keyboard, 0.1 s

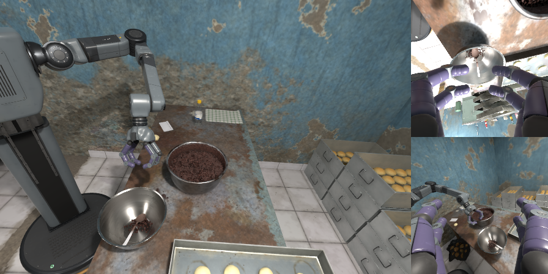R -438 242 235, 70 7 71, 68 22 -70, 151, tips 22 -87 176, 22 87 176, -22 87 176, -22 -87 176. L -221 581 576, 7 89 -46, 96 -18 -21, 40, tips 22 31 156, 22 -28 156, -22 -29 156, -22 29 156. Camera 827, 5 57 82, 100 -8 0

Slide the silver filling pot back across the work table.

L> d7 r1 w22 i1 e1 l2 z6
